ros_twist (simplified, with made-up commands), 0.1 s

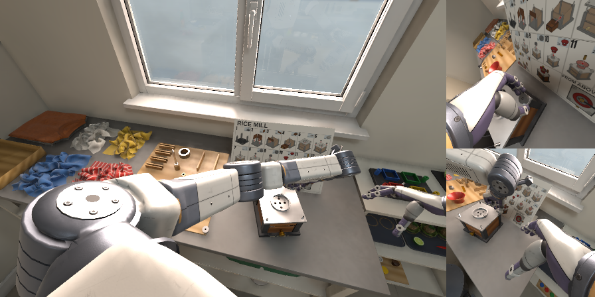R 632 -102 223, -34 26 -90, 61 79 0, 96, tips 15 -12 123, 21 106 124, 4 106 125, -13 107 122, -28 104 102. L 619 152 130, 0 0 -100, 26 -97 0, 30, tips 15 -24 124, 24 -69 126, 6 -69 125, -10 -40 66, -21 -39 60. Base. Camera 111 56 753, 53 49 -69, 68 -74 0

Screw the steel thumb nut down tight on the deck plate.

right_twist: {linear: {x: 0.000, y: 0.000, z: 0.000}, angular: {x: 0.00, y: 0.00, z: 0.00}}
right_gripper: {position: 0.096}
right_thumb: {thumb_x: 0.000, thumb_y: 0.000, thumb_z: 0.000}
right_index: {index_x: 0.000, index_y: 0.000, index_z: 0.000}
right_middle: {middle_x: 0.000, middle_y: 0.000, middle_z: 0.000}
right_ring: {ring_x: 0.000, ring_y: 0.000, ring_z: 0.000}
right_little: {little_x: 0.000, little_y: 0.000, little_z: 0.000}
left_twist: {linear: {x: 0.005, y: -0.006, z: 0.001}, angular: {x: 0.00, y: 0.00, z: -0.08}}
left_gripper: {position: 0.019}
left_thumb: {thumb_x: 0.000, thumb_y: 0.000, thumb_z: 0.000}
left_index: {index_x: 0.000, index_y: 0.000, index_z: 0.000}
left_middle: {middle_x: 0.000, middle_y: 0.000, middle_z: 0.000}
left_ring: {ring_x: 0.000, ring_y: 0.000, ring_z: 0.000}
left_little: {little_x: 0.000, little_y: 0.000, little_z: 0.000}
cmd_vel: {linear: {x: 0.000, y: 0.000}, angular: {z: 0.00}}
